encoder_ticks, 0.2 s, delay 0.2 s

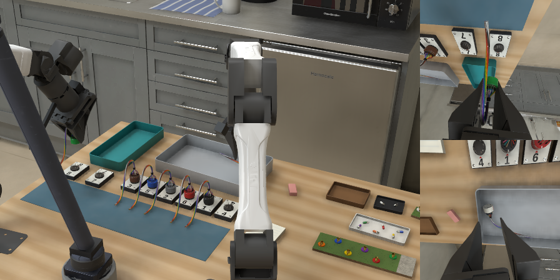R joints 19 41 57 82 96 19, 440 -172 84, 3 -11 -99, -1 99 -11, 38. L joints 13 -14 125 35 89 -3, 356 228 101, 54 -15 -83, 28 96 1, 24. Camera -740 -488 778, 83 28 -47, 33 -95 1
2268,2517,2696,2985,3146,2263,38,2200,1886,3475,2447,3059,2015,24

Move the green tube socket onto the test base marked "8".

2268,2517,2696,2985,3146,2263,38,2184,1894,3583,2322,3051,2000,14
